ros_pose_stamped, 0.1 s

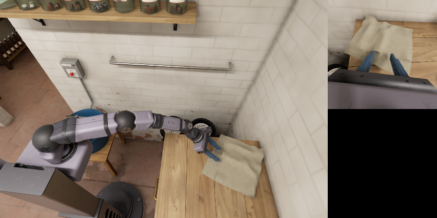R 219 -729 923, -14 -71 -69, -98 20 0, 60. Camera -219 -495 1829, 62 9 -78, 11 -99 -2
pose: {position: {x: 0.2186, y: -0.7287, z: 0.9228}, orientation: {x: 0.583, y: -0.711, z: 0.250, w: 0.304}}
gripper: {position: 0.0596}

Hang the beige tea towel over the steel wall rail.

pose: {position: {x: 0.2193, y: -0.7288, z: 0.9218}, orientation: {x: 0.583, y: -0.711, z: 0.251, w: 0.303}}
